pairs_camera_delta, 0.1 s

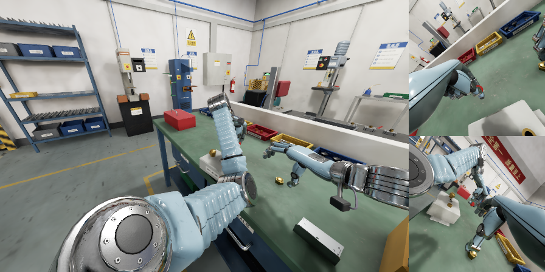R 262 115 483, -14 69 71, -37 -70 61, 100, tips 16 31 126, 25 147 127, 6 147 127, -11 148 122, -28 151 106. L 165 29 655, -6 94 34, -69 21 -69, 0, tips 18 -70 128, 16 -107 127, 7 -64 81, -10 -64 58, -22 -63 51. Camera 435, 0 -90 -44

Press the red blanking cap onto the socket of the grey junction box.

R: position x=+0 y=+0 z=+0 rotation rx=-0.1 ry=+0.0 rz=+0.0 grip=-1 thumb thumb_x=+0 thumb_y=+0 thumb_z=+0 index index_x=+0 index_y=-1 index_z=+0 middle middle_x=+0 middle_y=+0 middle_z=+0 ring ring_x=+0 ring_y=+1 ring_z=+0 little little_x=+0 little_y=+0 little_z=+0 | L: position x=+16 y=+1 z=+11 rotation rx=-5.5 ry=+4.9 rz=-5.4 thumb thumb_x=-2 thumb_y=-8 thumb_z=-2 index index_x=+2 index_y=+10 index_z=-2 middle middle_x=+1 middle_y=+1 middle_z=-5 ring ring_x=+0 ring_y=+0 ring_z=+0 little little_x=+1 little_y=+1 little_z=+0
